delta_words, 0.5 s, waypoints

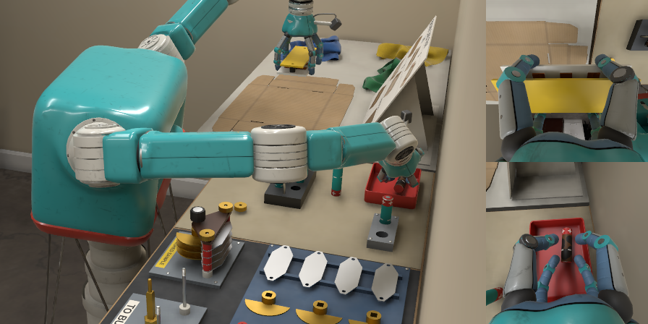R 359 680 1399, 28 65 70, 49 53 -69, 38, tips 0 -26 123, 26 0 123, 0 26 123, -26 0 123. L 145 534 1695, 0 100 0, 47 0 -88, 101, tips 0 59 124, 59 0 124, 0 -55 124, -55 0 124. Base. Camera 1536, 1 43 90, 100 -1 0

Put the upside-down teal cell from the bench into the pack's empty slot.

R left 26 up 67 near 4 tipnear 9 tipleft 4 close 7t500504499i495500499m500494499r505500499 L up 1 close 15t499491501i488498501m496515500r515498500 B500500500
